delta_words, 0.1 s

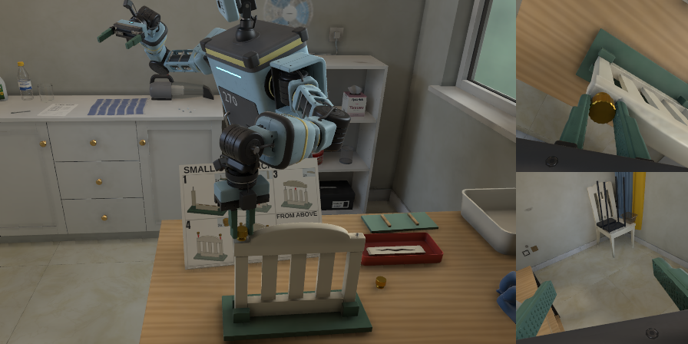R -495 273 1588, -40 29 -87, -92 -9 39, 110. L -22 548 833, 1 100 -1, 92 0 40, 27. Base. Camera 812, 1 43 90, 100 -3 0

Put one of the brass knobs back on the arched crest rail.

R right 0 L down 2 tipaway 1 cw 30 close 11 B500500500
